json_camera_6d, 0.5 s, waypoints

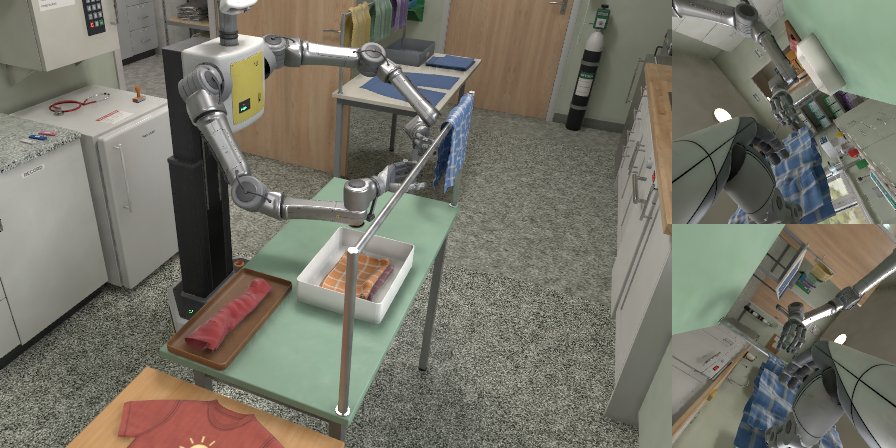R 261 -137 1797, 100 -1 4, -4 -57 82, 59, tips 12 13 134, 25 88 136, 6 88 135, -12 89 131. L 360 -259 2003, 67 34 -66, 74 -17 65, 60, tips 12 -13 134, 25 -89 135, 7 -89 135, -12 -89 131. Base. Camera 1847, 4 -86 -51
{"right": {"position": [0.261, -0.137, 1.797], "rotation": [-0.012, 0.822, 0.569, -0.037, -0.569, 0.821], "gripper": 0.059, "thumb": [0.012, 0.013, 0.134], "index": [0.025, 0.088, 0.136], "middle": [0.006, 0.088, 0.135], "ring": [-0.012, 0.089, 0.131]}, "left": {"position": [0.360, -0.259, 2.003], "rotation": [-0.108, 0.924, 0.366, 0.738, -0.172, 0.652], "gripper": 0.060, "thumb": [0.012, -0.013, 0.134], "index": [0.025, -0.089, 0.135], "middle": [0.007, -0.089, 0.135], "ring": [-0.012, -0.089, 0.131]}, "base": [0.000, 0.000, 0.000]}

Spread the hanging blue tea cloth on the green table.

{"right": {"position": [0.299, -0.131, 1.788], "rotation": [-0.014, 0.822, 0.569, -0.045, -0.569, 0.821], "gripper": 0.059, "thumb": [0.012, 0.013, 0.134], "index": [0.025, 0.089, 0.136], "middle": [0.006, 0.088, 0.135], "ring": [-0.012, 0.090, 0.131]}, "left": {"position": [0.394, -0.247, 1.986], "rotation": [-0.106, 0.924, 0.367, 0.744, -0.171, 0.646], "gripper": 0.060, "thumb": [0.012, -0.013, 0.134], "index": [0.025, -0.088, 0.135], "middle": [0.007, -0.088, 0.135], "ring": [-0.012, -0.089, 0.131]}, "base": [0.000, 0.000, 0.000]}
